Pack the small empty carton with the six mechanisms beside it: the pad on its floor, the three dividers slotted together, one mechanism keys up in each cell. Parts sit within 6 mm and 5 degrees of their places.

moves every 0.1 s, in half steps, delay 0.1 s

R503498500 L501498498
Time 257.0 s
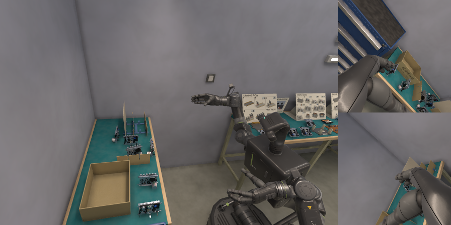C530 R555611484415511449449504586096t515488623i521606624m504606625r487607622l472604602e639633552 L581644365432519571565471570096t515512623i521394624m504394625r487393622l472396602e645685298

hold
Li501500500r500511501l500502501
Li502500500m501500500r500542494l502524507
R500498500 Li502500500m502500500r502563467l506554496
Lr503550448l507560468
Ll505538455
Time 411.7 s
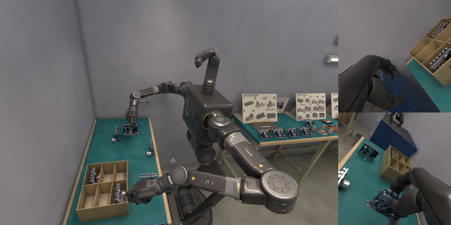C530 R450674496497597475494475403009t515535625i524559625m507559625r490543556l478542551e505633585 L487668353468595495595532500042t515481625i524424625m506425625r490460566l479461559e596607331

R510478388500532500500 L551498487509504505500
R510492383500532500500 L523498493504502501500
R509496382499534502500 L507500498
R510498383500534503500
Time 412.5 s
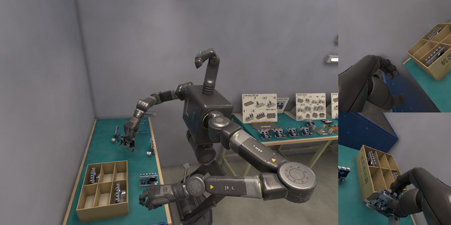C530 R455671450485597480453476415009t515535625i524559625m507559625r490543556l478542551e485652555 L494668352466594500594534500042t515481625i524425625m506425625r490460566l479461559e605605335

R510498383500536503500
R511500386500536503500
R512500385502534501500 L499498502
R512500385502532501500
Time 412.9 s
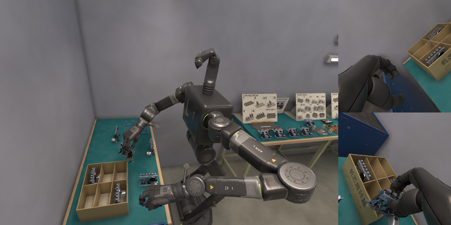C530 R457671427480597484435475429009t515535625i524559625m507559625r490543556l478542551e480661525 L494668351466594500594534500042t515481625i524425625m506425625r490460566l479461559e605605335

R512500385502532501500
R512502387502530501500e509488357
R512500387502528501500e497458368
R511500392502526501500t504525490e489432379
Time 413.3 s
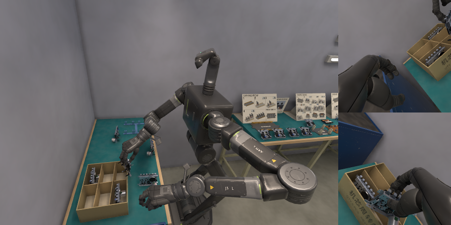C530 R459671404477597489421475443009t515535625i524559625m507559625r490543556l478542551e481659497 L494668351466594500594534500042t515481625i524425625m506425625r490460566l479461559e605605335

R511500399502522501500e488422389
R508500422502518501500e495430412
R505498445502512501500e501448437
R501496476e503470467
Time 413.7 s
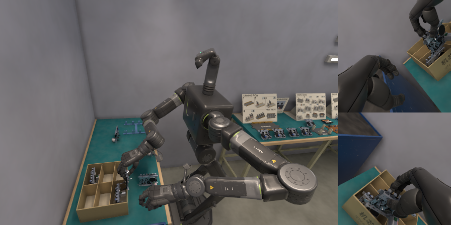C530 R461671387475597493415475454009t516535625i524559625m507559625r490543556l478542551e480646479 L494668351466594500594534500042t515481625i524425625m506425625r490460566l479461559e605605335

R501498493e501488486
hold
hold
hold
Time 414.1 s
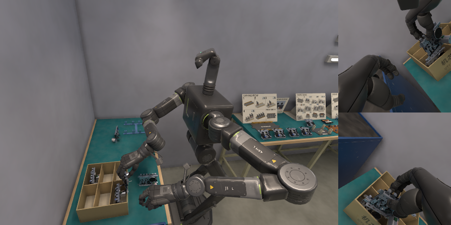C530 R461671385475597493415475454009t516535625i524559625m507559625r490543556l478542551e480645478 L494668351466594500594534500042t515481625i524425625m506425625r490460566l479461559e605605335

hold
hold
R498498503 L500500503
hold
L499498504
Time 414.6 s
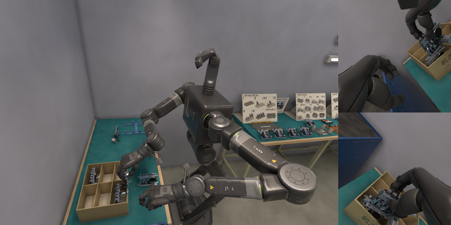C530 R461671385475597493415475454009t516535625i524559625m507559625r490543556l478542551e479645478 L494668351466594500594534500042t515481625i524425625m506425625r490460566l479461559e605605335

hold
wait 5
B500500495
B501500482
B501500464
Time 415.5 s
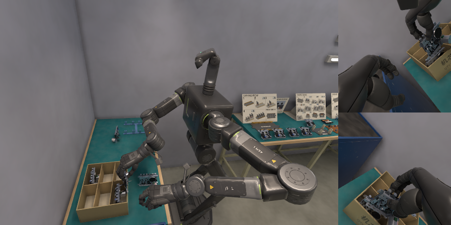C530 R460671387475597494414475455009t516535625i524559625m507559625r490543556l478542551e480645480 L493668352466594500594534499042t515481625i524425625m506425625r490460566l479461559e602605334

B501500449
B502500441
B502500440
B502500447
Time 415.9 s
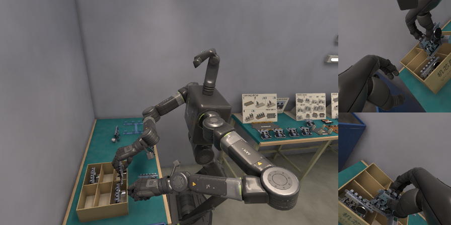C530 R449671402474597498408475469009t516535625i524559625m507559625r490543556l478542551e483645492 L476668363466594506593534484042t515481625i524425625m506425625r490460566l479461559e579605328

B501500461
B501500478
hold
hold
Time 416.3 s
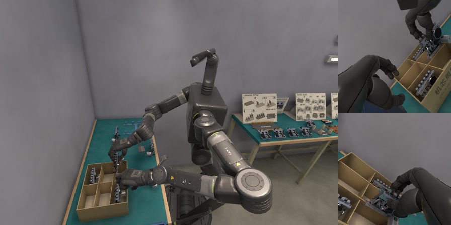C530 R442672413474597500406475478009t516535625i524559625m507559625r490543556l478542551e485645498 L465668372467594509591534475042t515481625i524425625m506425625r490460566l479461559e568605327

hold
hold
hold
hold
R502500504500502497500
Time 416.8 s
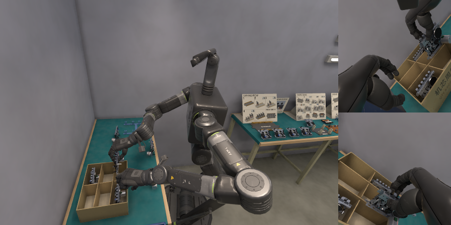C530 R443671413474597500406475478009t516535625i524559625m507559625r490543556l478542551e485645498 L466668372467594509591534475042t515481625i524425625m506425625r490460566l479461559e569605327

R502502507499502494500e494488498
R504502508501504493500e492482501
R501504508e492482501
R502522504500502497500e494488501
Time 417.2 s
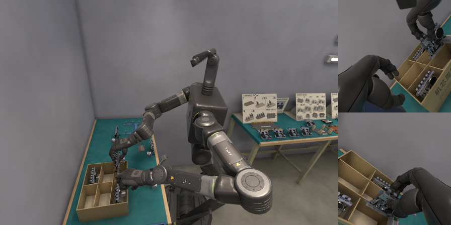C530 R443673414478597501405478480009t516535625i524559625m507559625r490543556l478542551e484642498 L466668372467594509591534475042t515481625i524425625m506425625r490460566l479461559e569605327

R500542503e496494502
R500546503e500502500
R500538503e504508498
R502534501
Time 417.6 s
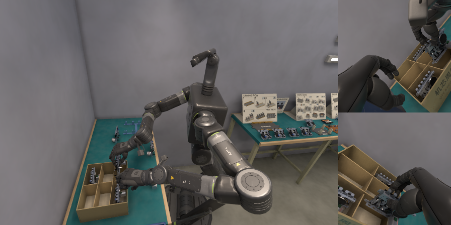C530 R443681414478598500404479480009t516535625i524559625m507559625r490543556l478542551e483643499 L466668372467594509591534475042t515481625i524425625m506425625r490460566l479461559e569605327

R503532502
R502520501
R500506503
hold
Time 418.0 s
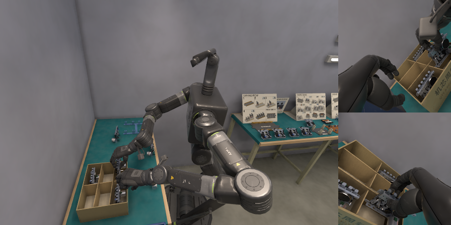C530 R444686414478598500404479480009t516535625i524559625m507559625r490543556l478542551e485645499 L466668372467594509591534475042t515481625i524425625m506425625r490460566l479461559e569605327

hold
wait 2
R500512503
R500528503501500498500
R503548502
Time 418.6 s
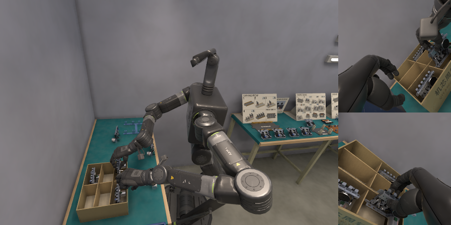C530 R444688414478598500404479480009t516535625i524559625m507559625r490543556l478542551e485646499 L466668372467594509591534475042t515481625i524425625m506425625r490460566l479461559e569605327

R504558501
R503562502
R502552501e512516494
R502538501
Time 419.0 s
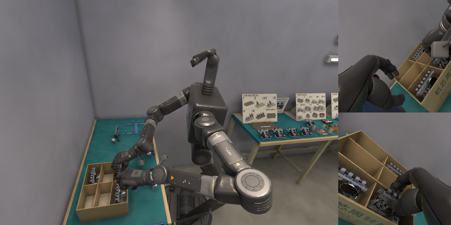C530 R444699414479598501404480480009t516535625i524559625m507559625r490543556l478542551e488651498 L466668372467594509591534475042t515481625i524425625m506425625r490460566l479461559e569605327

R500524503
R500512503
hold
Rm498490495
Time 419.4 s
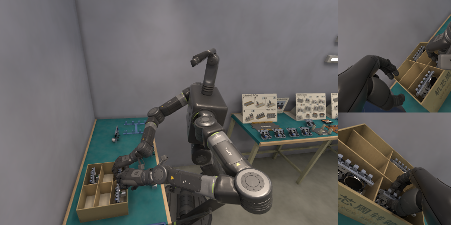C530 R444704414479598501404479480009t516535625i524559625m507559625r490543556l478542551e489652498 L466668372467594509591534475042t515481625i524425625m506425625r490460566l479461559e569605327

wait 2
Rt501513496i499493498m500495498
Rt501500500i501500500m501500500
Rt500499500i500501500m501501500
Rt500499500i500502500m501502500
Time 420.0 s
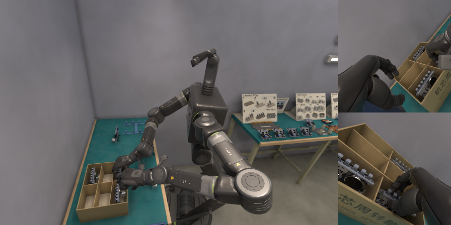C530 R444704414479598501404479480012t516533625i525560626m507560626r490543556l478542551e489652498 L466668372467594509591534475042t515481625i524425625m506425625r490460566l479461559e569605327

Rt500499500i499502500m500502500
Rt500498500i500503500m500502500
hold
hold
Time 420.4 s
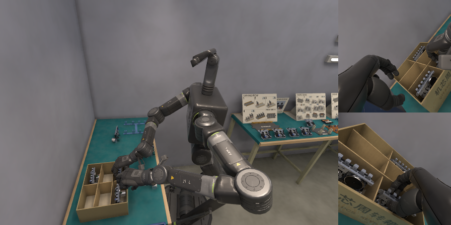C530 R444704414479598501404479480016t516531625i524563626m507562625r490543556l478542551e489652498 L466668372467594509591534475042t515481625i524425625m506425625r490460566l479461559e569605327

Ri500499500
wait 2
R499496502
R499492502
R499486502t500499500r500500501l500500501
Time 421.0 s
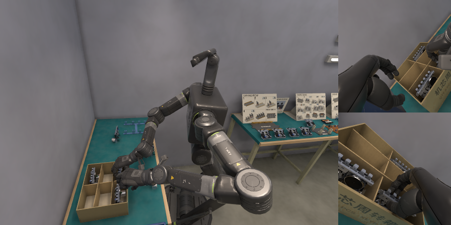C530 R444704414479598501404479480017t516531625i524562626m507563625r490543556l478542551e489652498 L466668372467594509591534475042t515481625i524425625m506425625r490460566l479461559e569605327

R500470503t500500499m500499500r500498504l501498503 L499500512500504500500
R500448503r500497505l500499503 L495504529499512502500
R500422503r500499506l500498505e481468505 L490508551496522502500
R498402506497500500500t499501500r500500503e475458509 L487512568493530505500
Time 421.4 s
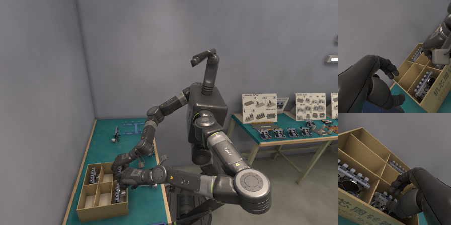C530 R444696414479598501404479480016t516531624i524562626m507562625r490540560l478541554e487649499 L465669375467594510589534471042t515481625i524425625m506425625r490460566l479461559e565605326

R495392519495500503500r500500502l500500503e473458522 L485512577492536507500
R491394537493500505500r500500502l501500502e468448541 L486512578491538508500
R486410563493498505500e465442564 L488514577489538507500
R480430586493498505500r500500502e473454589 L486512576488538509500
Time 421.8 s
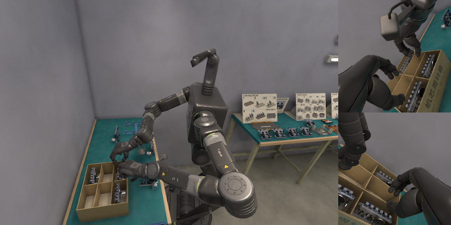C530 R443676419476597497405476481015t515532624i524562626m507562625r490540564l478540558e480638508 L462671390466593513577536448042t515481625i524425625m506425625r490460566l479461559e552608325

R477458604493500505500r500500502l500500501e488480605 L486512573487538507500
R473478611492500504500e502496614 L487512571485538509500
R474492614492500504500e515508616 L490512568484536508500
R475498615493500505500e526516615 L491510567484536508500
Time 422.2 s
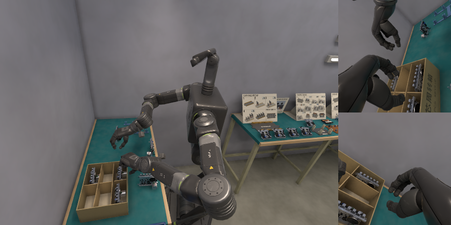C530 R438668439473596492406472481015t515532624i524562626m507562625r490540566l478540559e480636530 L459674404464592513559533426042t515481625i524425625m506425625r490460566l479461559e538612326

R478500615493500505500 L492508565485538506500
R480498616496500505500 L490510564485538503500
R485498618496500505500 L492510565483538502500
R494498617e551486604 L495510565483538502500
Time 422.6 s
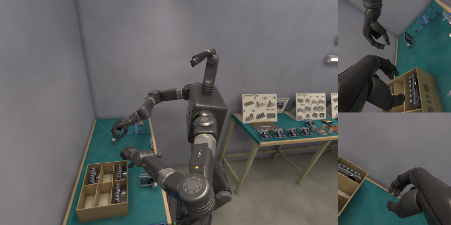C530 R433668462469594488407468482015t515532624i524562626m507562625r490540566l478540559e488638553 L457677417465593512537526411042t515481625i524425625m506425625r490460566l479461559e523615329

R504500618499502502500e556480600 L498508564484538500500
R515498616502502501500e562478595 L499508563486538499500
R526498615502502501500e572480593 L503508561485538496500
R536498613504502501500e579476588 L506508561487538494500
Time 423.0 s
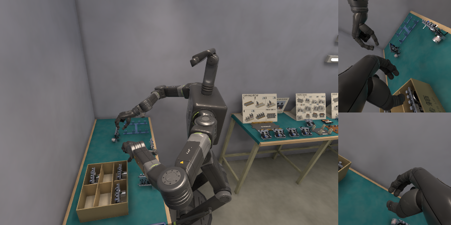C530 R434668485468594488407466483015t515532624i524562626m507562625r490540566l478540559e500634573 L456679429468594511512516402042t515481625i524425625m506425625r490460566l479461559e508616337

R543498610504504501500e585472583 L509508560488538493500
R545498607504504501500 L510508559489538491500
R547498606504502501500 L511508557492538491500
R548498607506502499500 L514508557493538489500
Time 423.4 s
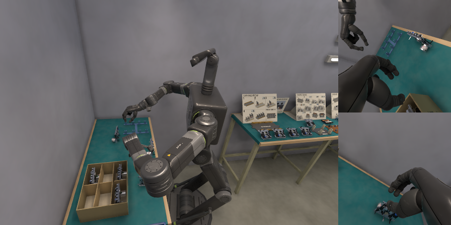C530 R442668507467594492407466484015t515532624i524562626m507562625r490540566l478540559e518628588 L458681441476597510486507401042t515481625i524425625m506425625r490460566l479461559e495617347

R545498604 L516508554493538489500
R544498599503502500500 L518508552494538488500
R538498584 L519508550496538486500
R529498564 L522508550496538486500
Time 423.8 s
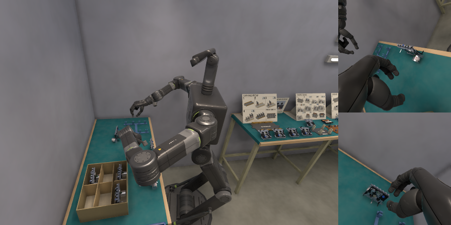C530 R450668528467594494407466485015t515532624i524562626m507562625r490540566l478540559e539620598 L461683452487599511461505408042t515481625i524425625m506425625r490460566l479461559e485621359

R519498538 L522508550497538488500
L520508549500538487500e463520573
R502498501 L520508549501538486500e466518575
L522510550501540486500e468520582
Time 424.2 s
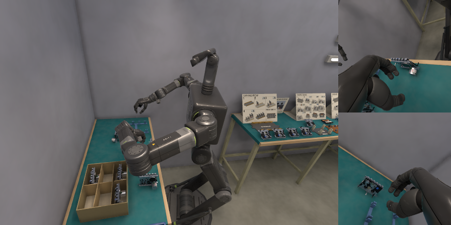C530 R453668535467594494407466485015t515532624i524562626m507562625r490540566l478540559e545617599 L465685463499599511439509422042t515481625i524425625m506425625r490460566l479461559e477625373

L523510551501538486500
L523510551501538488500
L525508553501538488500
L525510555503538490500
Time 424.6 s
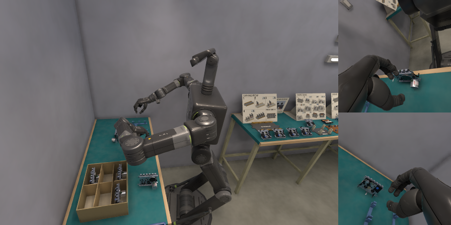C530 R453668535467594494407466485015t515532624i524562626m507562625r490540566l478540559e545617599 L470687473512599511421516441042t515481625i524425625m506425625r490460566l479461559e472630390

L527510559503540490500
L529512561502540491500e497514610
L530514562503538492500e503510612
L530518565502538494500e518522616
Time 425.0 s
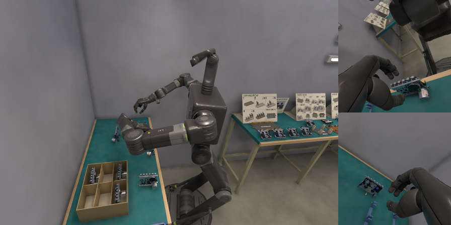C530 R453668535467594494407466485015t515532624i524562626m507562625r490540566l478540559e545617599 L476690487523597507408524468042t515481625i524425625m506425625r490460566l479461559e472633411

L526520554501530496500e525530601
L520526539501520498500
R502498497 L511520519500510500500
L505510507
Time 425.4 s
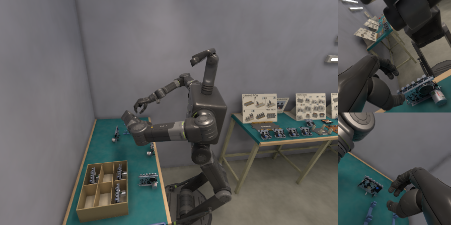C530 R453668535467594494407466485015t515532624i524562626m507562625r490540566l478540559e544617599 L480695496526596504405526482042t515481625i524425625m506425625r490460566l479461559e476638427

hold
L500500497502500501500
L502498497
hold
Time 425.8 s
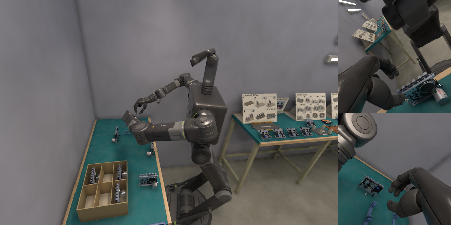C530 R453668535467594494407466485015t515532624i524562626m507562625r490540566l478540559e545617599 L480696496526597504405526484042t515481625i524425625m506425625r490460566l479461559e476638427

hold
L501498498
hold
R502498497
R504496495
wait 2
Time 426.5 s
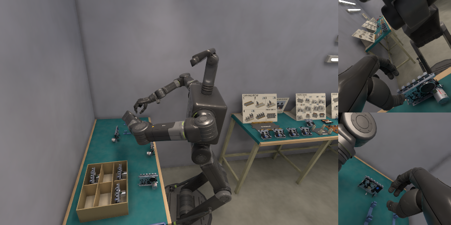C530 R453668535467594494407466485015t515532624i524562626m507562625r490540566l478540559e545617599 L480696496526597504405526484042t515481625i524425625m506425625r490460566l479461559e476638427

hold
L504510498t500495500i500503500m500503500
L507522498500498500500t500493500i500505500m500505500
L508536499i500505500
L508540499500498500500t500495500i500505500m500505500
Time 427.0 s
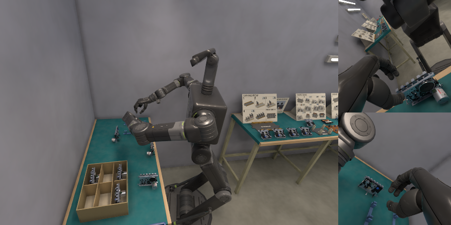C530 R453668535467594494407466485015t515532624i524562626m507562625r490540566l478540559e545617599 L481699496526597504405526483033t515476625i524428625m506428625r490460566l479461559e477640428

L506536499t500495500i500505500m500505500
L504528498t500495500i500505500m500505500
L501514498t500495500i500505500m500505500
Lt500495500i500505500m500505500
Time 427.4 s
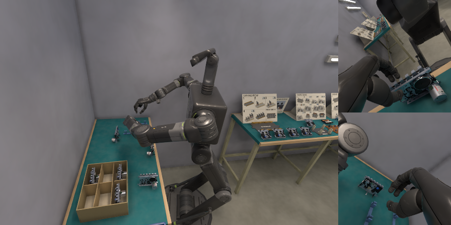C530 R453668535467594494407466485015t515532624i524562626m507562625r490540566l478540559e545617599 L482706496526596504405526482021t515470625i524434625m506434625r490460566l479461559e479643429

Lt500495500i500506500m500505500
Lt500495500i500506500m500505500
Lt500500499i500506500m500501500
Lt500494498i499503499m500503499
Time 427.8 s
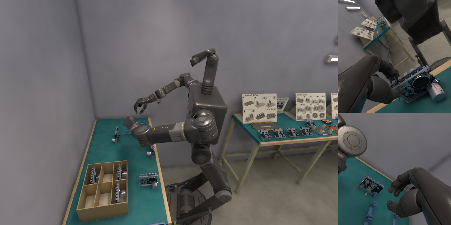C530 R453668535467594494407466485015t515532624i524562626m507562625r490540566l478540559e545617599 L482706496526597504405526483013t515467625i524440626m506438626r490460566l479461559e479643429

Lt501485495i498506497m499507497r500500498l500500499
Lt502476491i498509496m499510495r500500497l500500497
Lt503474490i498511496m499512494l501500497
Lr500500497
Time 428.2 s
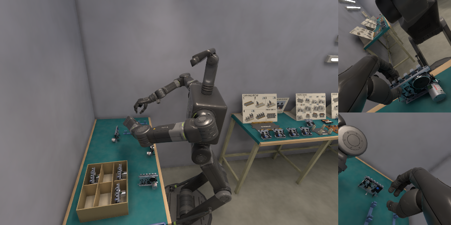C530 R453668535467594494407466485015t515532624i524562626m507562625r490540566l478540559e545617599 L482706496526597504405526482011t515466624i524441625m506438626r491460563l479461557e479643429

Lt503476491m500513494r500500497l501499498
Ll500500498
Lr500500497l500500498
Ll500500498
